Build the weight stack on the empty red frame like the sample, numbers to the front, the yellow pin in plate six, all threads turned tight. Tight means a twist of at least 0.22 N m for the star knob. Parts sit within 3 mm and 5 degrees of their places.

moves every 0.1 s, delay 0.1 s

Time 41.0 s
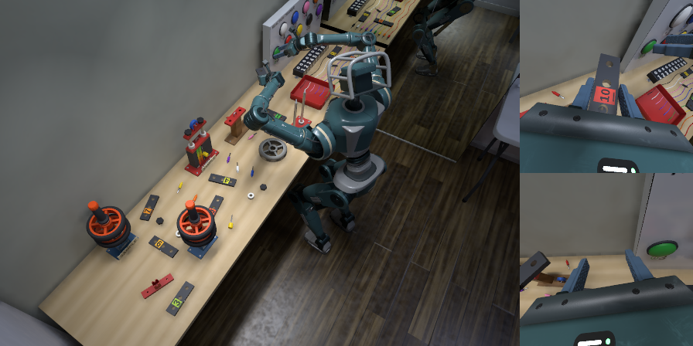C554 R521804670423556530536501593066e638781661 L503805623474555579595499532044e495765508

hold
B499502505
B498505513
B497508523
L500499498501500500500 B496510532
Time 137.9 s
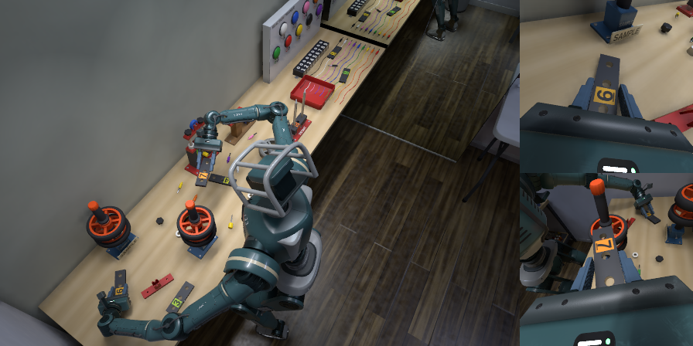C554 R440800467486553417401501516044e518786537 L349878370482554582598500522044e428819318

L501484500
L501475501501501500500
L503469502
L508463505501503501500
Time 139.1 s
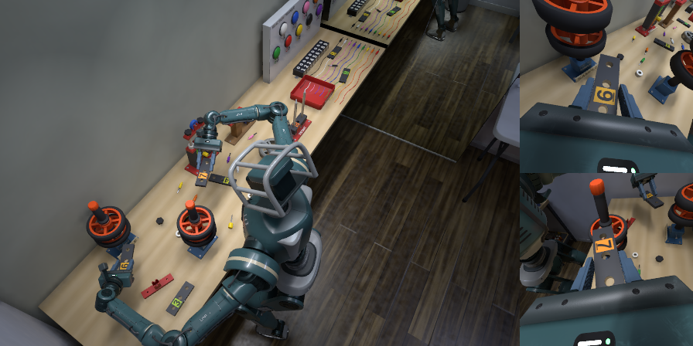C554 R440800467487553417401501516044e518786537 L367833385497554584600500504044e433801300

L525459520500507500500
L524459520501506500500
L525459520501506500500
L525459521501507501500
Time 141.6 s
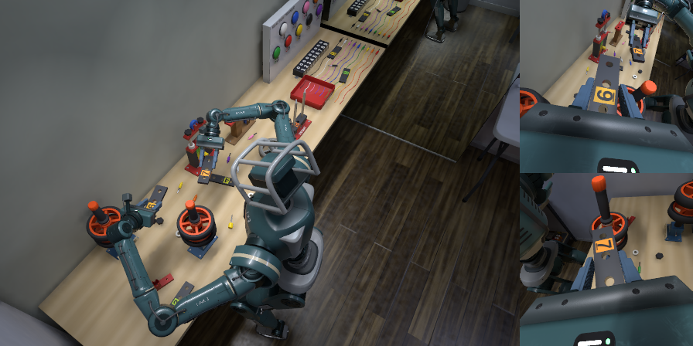C554 R443800472486553417402501517044e521787541 L401781419521553582597500476044e426784317

L501498500 B495484497
B494482496
B494480495
B494478495
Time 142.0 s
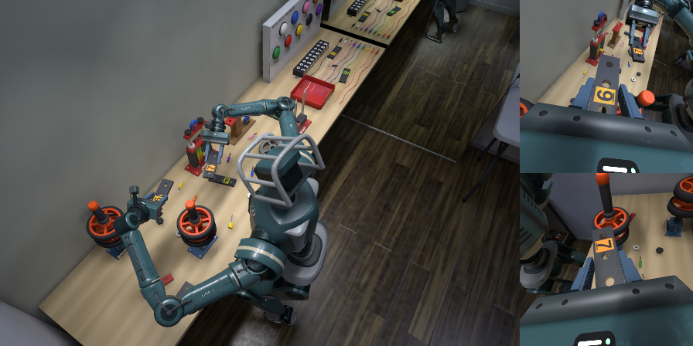C554 R449800479485553417402501518044e528787547 L406781427522553582597500474044e429784324

B493476495
B492475495
B491473494
B491472494
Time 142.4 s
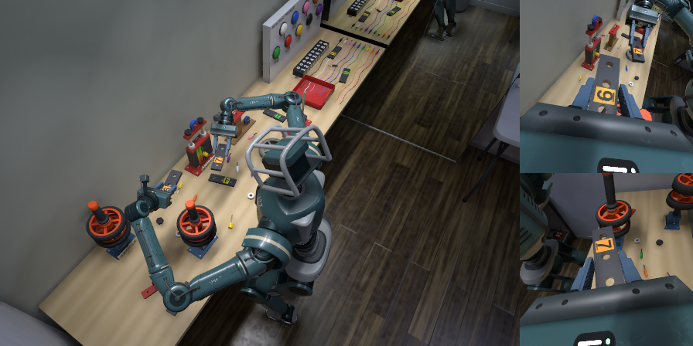C554 R456800489484553417402501520044e534787554 L412781437523553581596500473044e433784333

B491470493
B491469493
B490467493
B489466493
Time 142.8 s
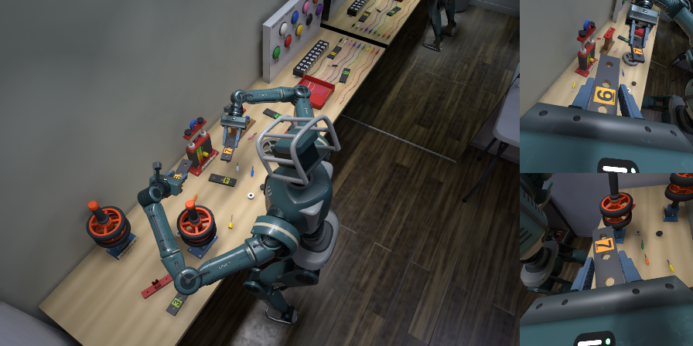C554 R467800503482553417402501522044e549787568 L423781452525553581596500471044e442784349

B489465492
B489464492
B488463492
B488462492
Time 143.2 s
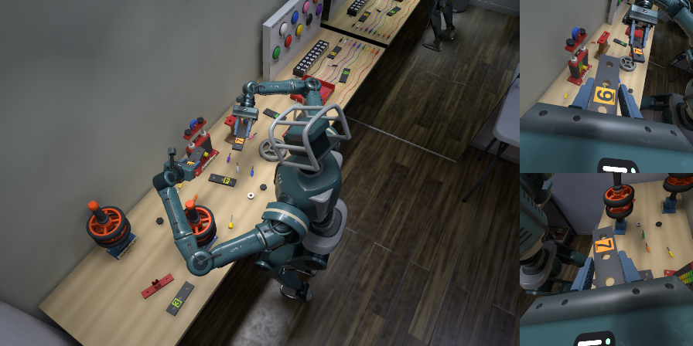C554 R478800516480553418403501524044e559787578 L432781466526553580595500469044e448784361

B488462491
B488461491
B488461491
B488461492
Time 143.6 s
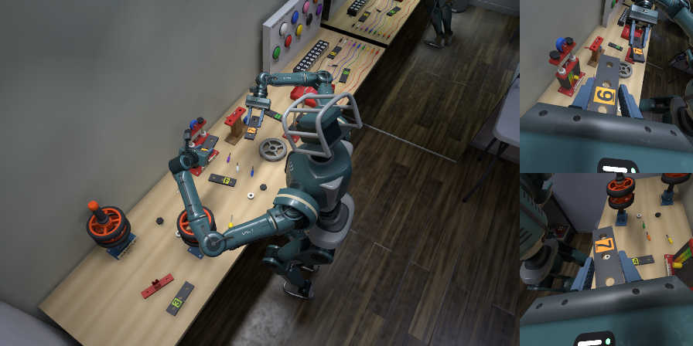C554 R494800534477553419404501527044e578787594 L446781485529553579594500466044e460784381

B488461492
B488460491
B487460491
B487460491
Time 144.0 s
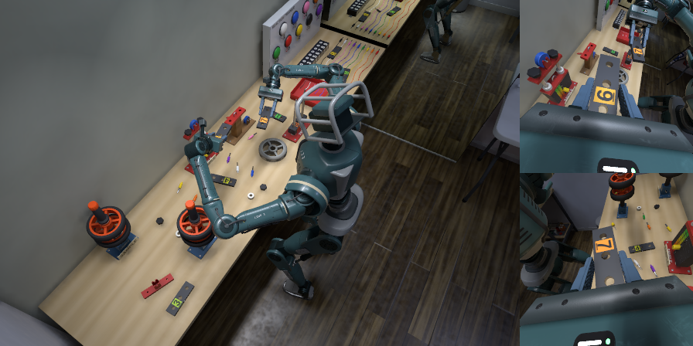C554 R508800550475553419405501530044e594787608 L459781502531553579593500463044e470784398

B488461491
B488462491
B488462492
B489463492
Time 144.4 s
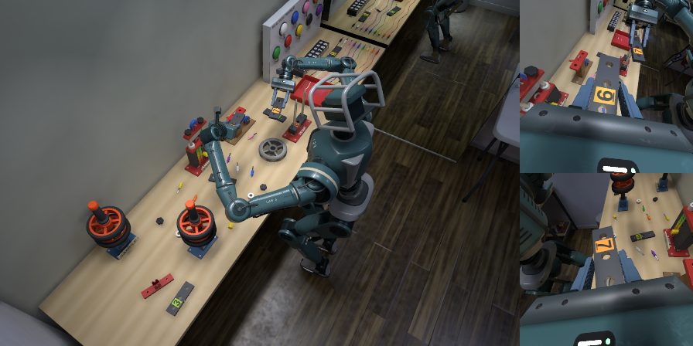C554 R521801563473553420405501532044e606787617 L471781517533553578592500461044e478784410

B489464492
B489464492
B489465493
B489466493
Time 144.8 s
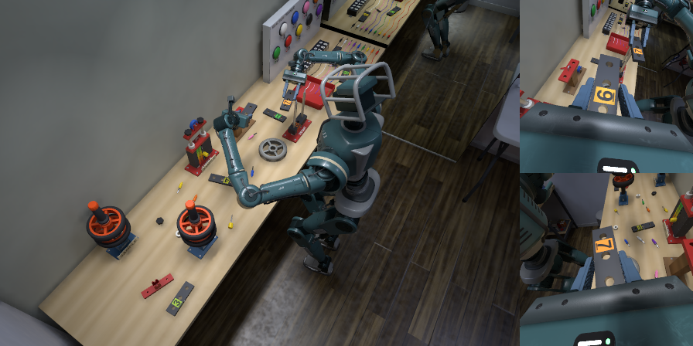C554 R536800578471553420406501535044e625787632 L485781533535553577591500459044e491784428

B490468493
B491469493
B491471493
B491472494
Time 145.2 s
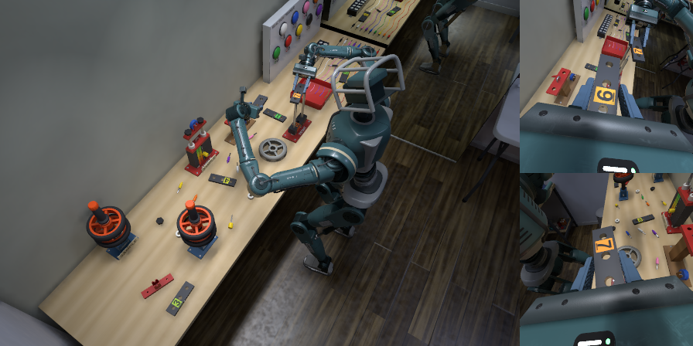C554 R548800589470553421407501537044e638787641 L496781546537553576590500457044e500784441

B492474494
B492475494
B493477495
B494480496
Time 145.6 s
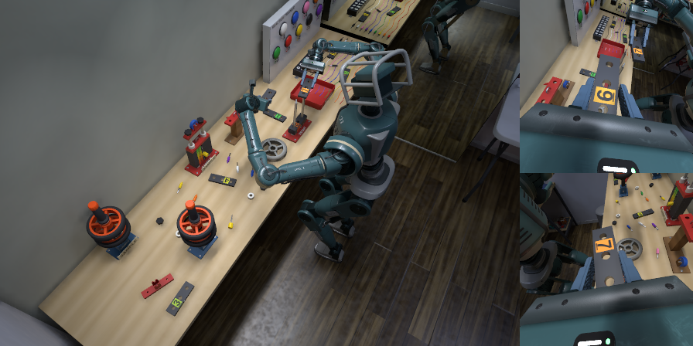C554 R557800597468553422408501538044e647787647 L505781555538553576589500455044e506784448

B494481496
B495483496
B495485497
B496487497
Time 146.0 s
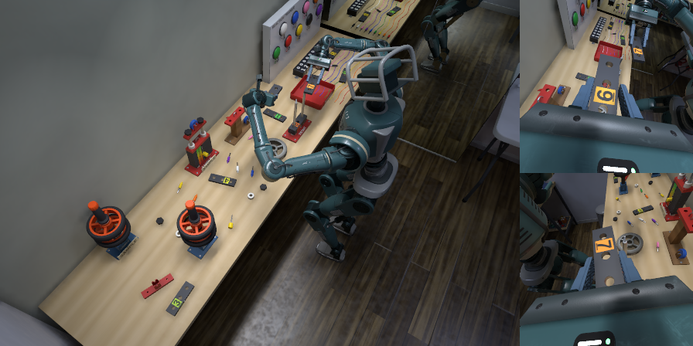C554 R565800604467553422408501539044e657787653 L512781562539554575589500454044e513784457

B497489497
B498492498
B498494499
B498496499
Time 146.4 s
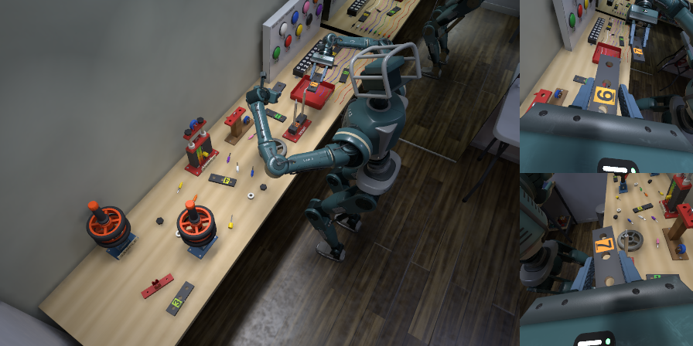C554 R569800607467553422408501540044e661787656 L515781566539553575589500454044e515784460

B499497499
hold
hold
hold
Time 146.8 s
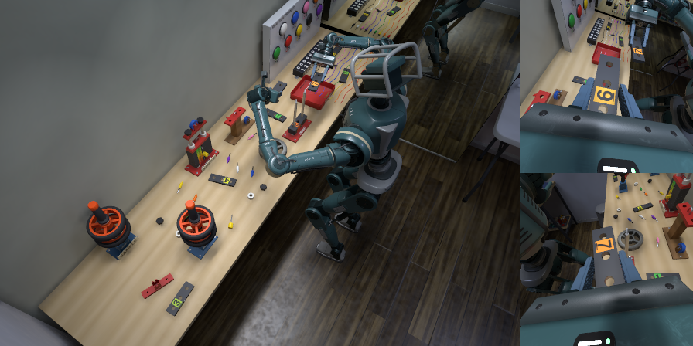C554 R570800608467553422408501540044e662787656 L516781566539553575589500453044e516784461

hold
hold
R500499499
R500501495500502500500
R499503490499503500500
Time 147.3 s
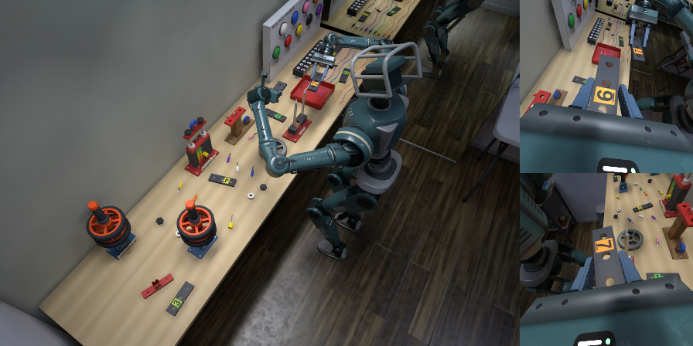C554 R569801607466553422408501540044e662787656 L516781566539553575589500453044e516784461

R498504484499505500500
R496506480500508500500
R497507479500508500500
R497506481499507500500
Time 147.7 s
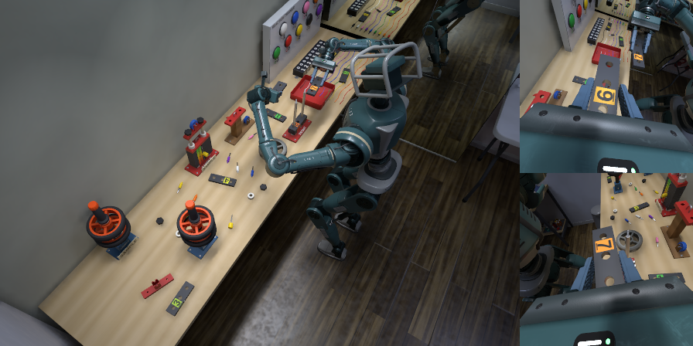C554 R568803600459554426413501549044e663787656 L516781566539553575589500453044e516784461

R498504486499505500500
R499502491
R500500496500501500500
hold
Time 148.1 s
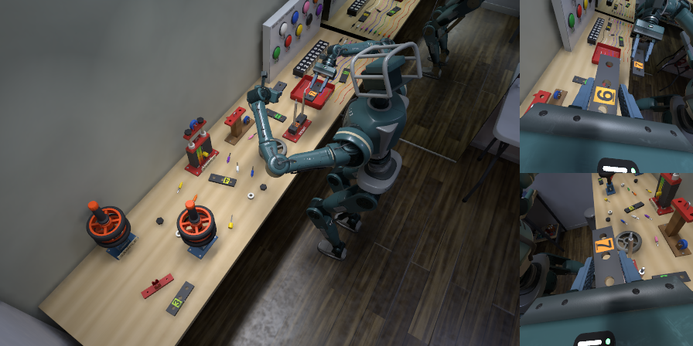C554 R567805594455554429416502554044e663787656 L516781566539553575589500453044e516784461

hold
R499499500
R491499502
R482500505
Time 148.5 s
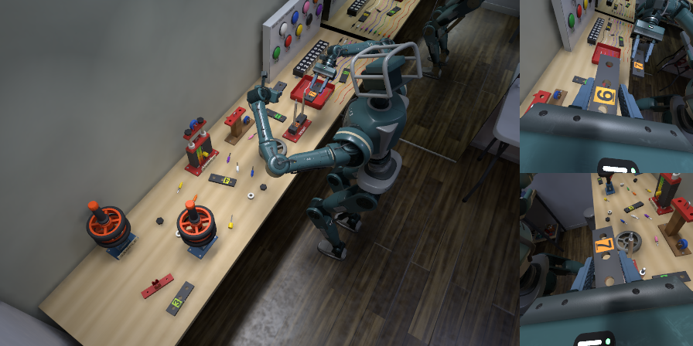C554 R566806594455554429416502554044e661787657 L516781566539553575588500453044e516784461

R476501508499500501500
R473502509499501501500
R474504508
R478508506
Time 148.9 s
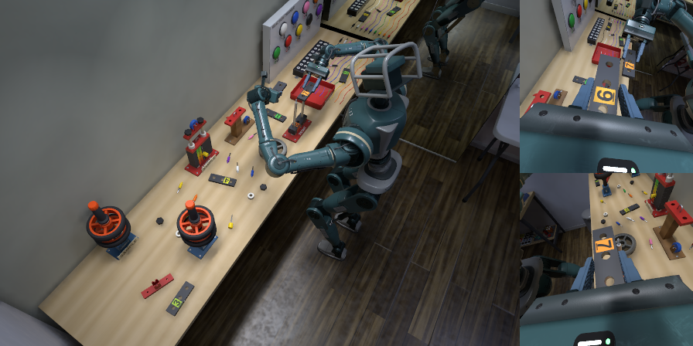C554 R557807597454553429416502555044e654788657 L516781566539553575589500453044e516784461

R488513503
R497517501
R501515500499500501500
R501514500
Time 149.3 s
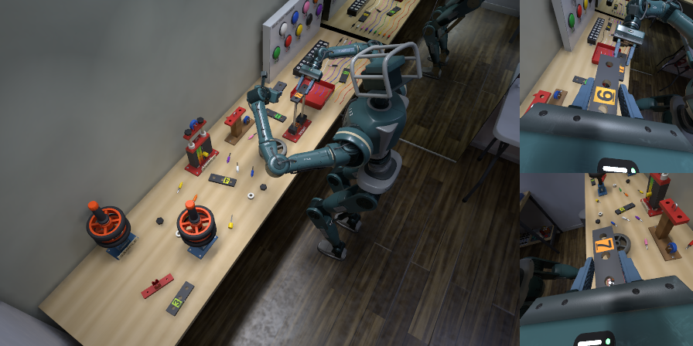C554 R551813599454553429417501555044e649790657 L516781566539553575588500453044e516784461

R500514500
R500517500
R500525500
R500534501
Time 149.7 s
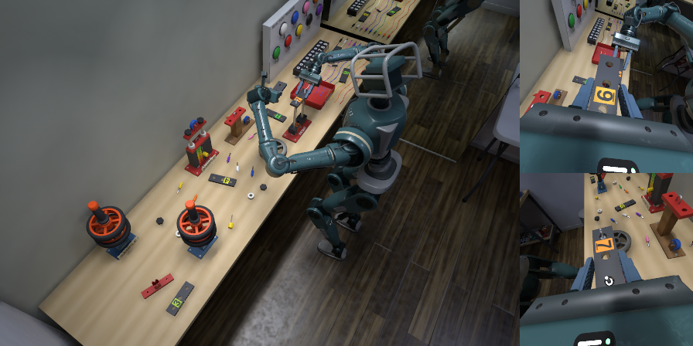C554 R551820599454553429416502555044e649794657 L516781566539553575589500453044e516784461

R500539501
R500540501
R499541501
R500541501
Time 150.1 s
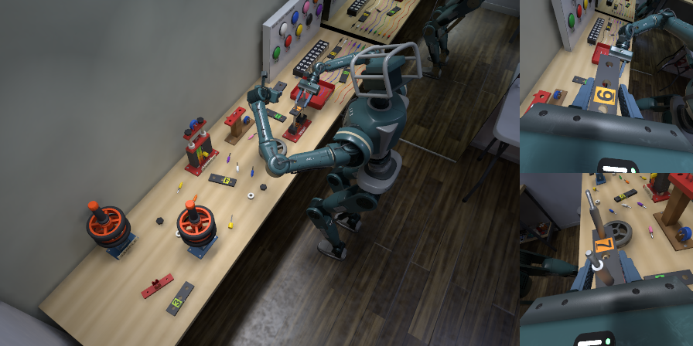C554 R551840599454553428416502554044e649802656 L516781566539553575589500453044e516784461

R500539500
R500535500
R501525500499500500500
R501516500
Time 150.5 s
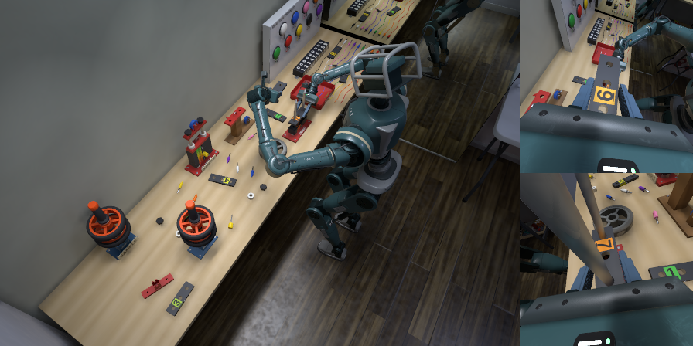C554 R551857599454553428416502555044e648809654 L516781566539553575589500453044e516784461

R501509499
R501506499
R500503500
hold
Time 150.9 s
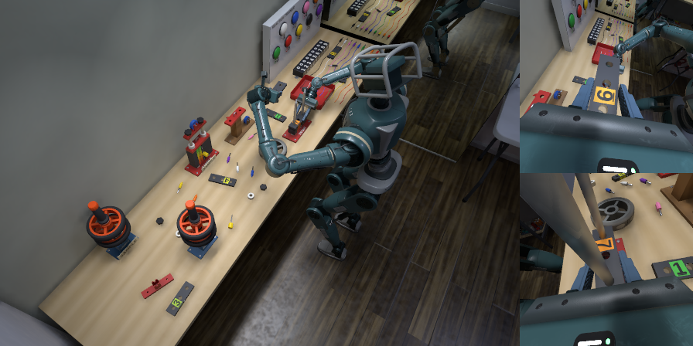C554 R552861598455553428416502555044e647811654 L516781566539553575589500453044e516784461

hold
hold
R501499500500500501518
R501499500500500501522
hold
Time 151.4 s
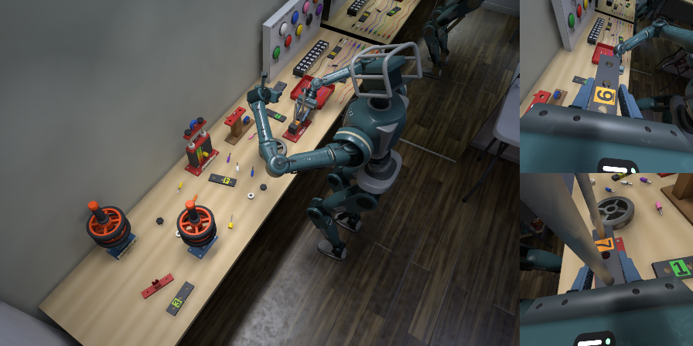C554 R551861598454553428416501555047e647811654 L516781566539553575589500453044e516784461

hold
hold
R501499501 L501499500
R505494506 L506502502
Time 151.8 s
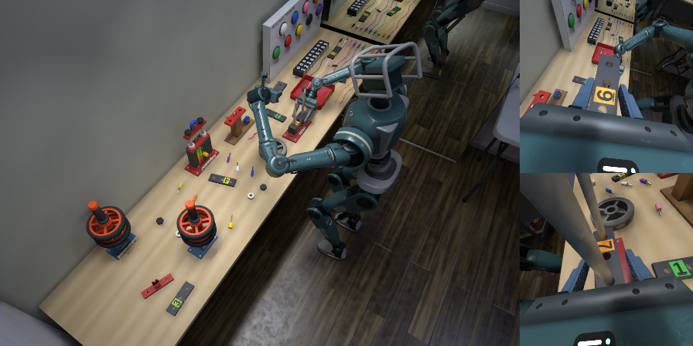C554 R552861598454552428416501555066e648811654 L516781566539553575588500453044e516784461

R509487512 L513506504
R512482516 L521509507501501500500
R514480520 L527512510500502499500
R518477528503502498500 L534516513500502499500
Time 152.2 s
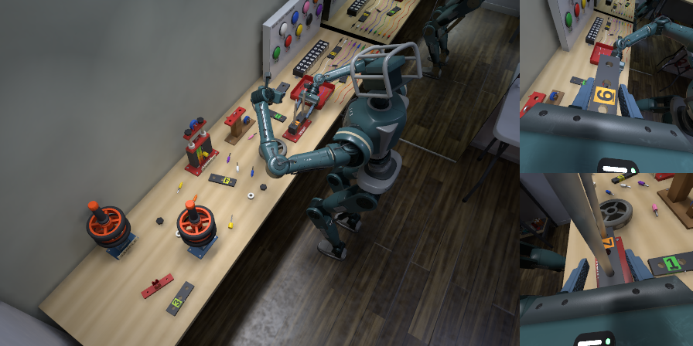C554 R556855604454552428416501555066e654807655 L523785569540553575588500453044e516786461

R523475536506505496500 L539520514501502500500
R525473541509508493500 L541520514501503500500
R525472544511509492500 L541520515500503499500
R521473540510508492500 L540520515500502499500
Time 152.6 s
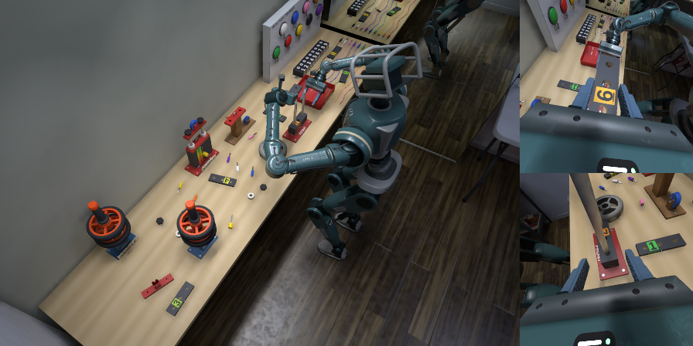C554 R565843621452563439422501562066e668797655 L540793576543553573586500449044e514788466

R515475535508508493500 L538519514501502499500e497500515
R509480525506506495500 L533516512501502500500
R505487516503503497500 L526513509
R502494508 L519509507500501500500
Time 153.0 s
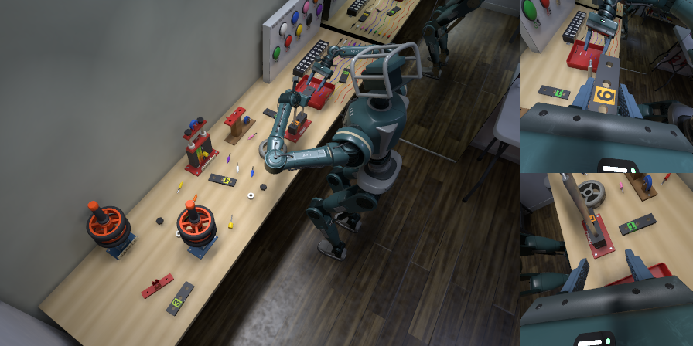C554 R571834635453573452429500570066e672793654 L556802582545552572585500447044e513788472

R501498502 L512505504500501499500
L506502502
hold
hold
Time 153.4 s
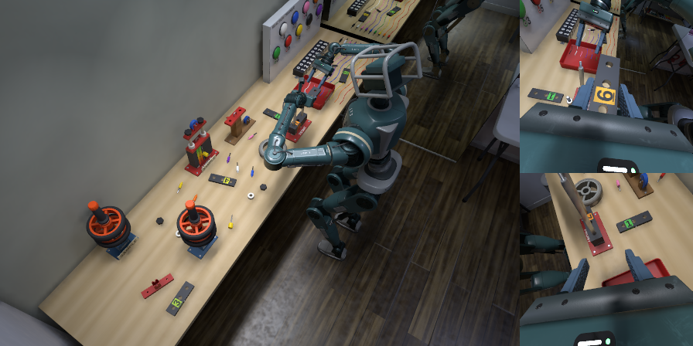C554 R571833636453574452429500570066e672792654 L561804584546552572584499446044e513789474

hold
R500500500 L496499503
L491500510
L486501517
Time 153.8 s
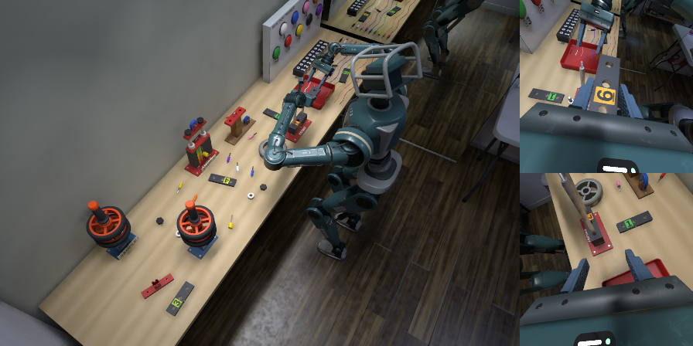C554 R571833636453574452429500570066e672792654 L559805585546552572584499446044e513789475

L482501521
L481502521
L483505519501499501500
L488509514
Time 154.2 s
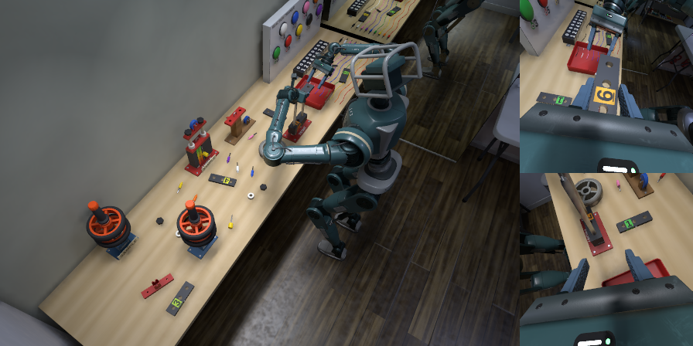C554 R571833636453574452429500570066e672792654 L551806594546553571584499446044e513791481

L495514507501500500500
L499516501
L500515499
L500513499
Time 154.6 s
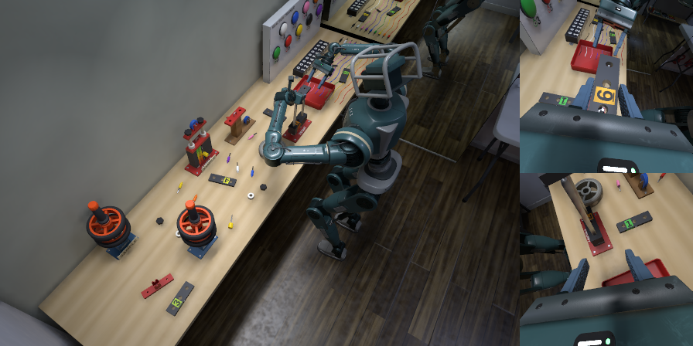C554 R571833636453574452429500570066e672792654 L549814597545553572585500447044e513796484

L500513500
L500519500
L500527500
L500534499
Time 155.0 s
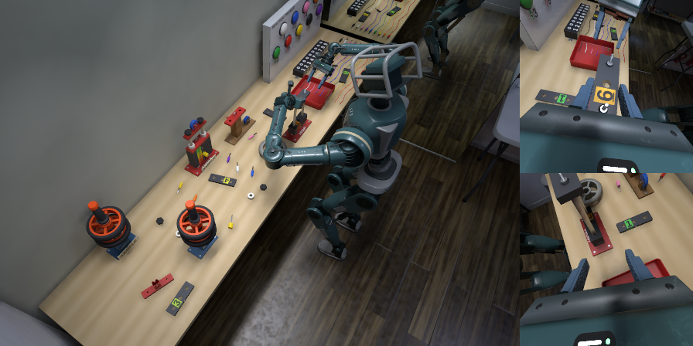C554 R571833636453574452429500570066e672792654 L549823597545553572585500447044e514801483

L500538499
L499540500
L500540500
L500538500
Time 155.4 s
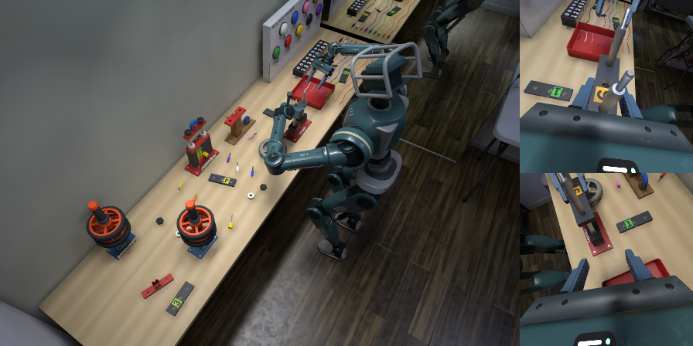C554 R571833636453574452429500570066e672792654 L549839597546553572584500446044e515808483

L500535500501500499500
L500527500
L500519499
L500512499500500500500
